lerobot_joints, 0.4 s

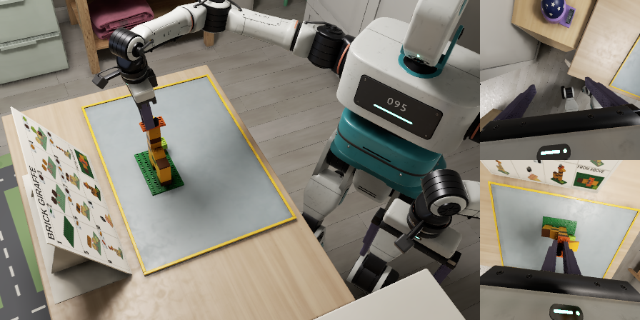R joints 108 70 -96 71 -84 108 30, 439 -526 212, -9 5 -99, -47 -88 -1, 15. L joints 113 36 -90 89 -72 103 -125, 474 181 284, 0 0 -100, 0 -100 0, 128. Torso joints 322. Base. Camera 1082 163 1193, -54 -33 -77, -58 81 6
{"right_j1.pos": 107.6, "right_j2.pos": 69.9, "right_j3.pos": -95.5, "right_j4.pos": 70.8, "right_j5.pos": -84.5, "right_j6.pos": 107.6, "right_j7.pos": 30.0, "right_grip.pos": 11, "left_j1.pos": 112.7, "left_j2.pos": 36.0, "left_j3.pos": -90.3, "left_j4.pos": 88.8, "left_j5.pos": -71.5, "left_j6.pos": 103.2, "left_j7.pos": -125.0, "left_grip.pos": 100, "t1.pos": 322.2, "forward.pos": 0.0, "left.pos": 0.0, "turn_left.pos": 0.0}

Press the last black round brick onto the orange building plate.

{"right_j1.pos": 107.8, "right_j2.pos": 70.0, "right_j3.pos": -95.3, "right_j4.pos": 71.1, "right_j5.pos": -84.5, "right_j6.pos": 107.9, "right_j7.pos": 30.3, "right_grip.pos": 20, "left_j1.pos": 112.8, "left_j2.pos": 36.0, "left_j3.pos": -90.3, "left_j4.pos": 88.7, "left_j5.pos": -71.5, "left_j6.pos": 103.3, "left_j7.pos": -125.0, "left_grip.pos": 100, "t1.pos": 321.9, "forward.pos": 0.0, "left.pos": 0.0, "turn_left.pos": 0.0}
